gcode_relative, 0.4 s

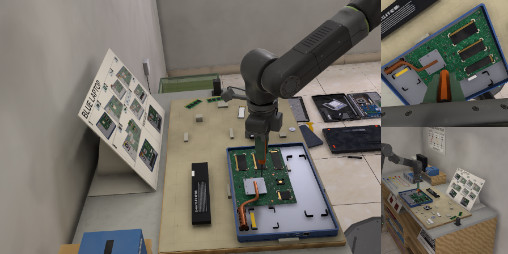R 458 405 131, 0 0 -100, 1 -100 0, 17. Base. Camera 226 1138 724, 42 -72 -55, -89 -44 -10

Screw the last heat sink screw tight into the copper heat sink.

G91 G1 X0.2 Y-0.3 Z-6.1 A-0.1 B0.1 C12.6 S0.2
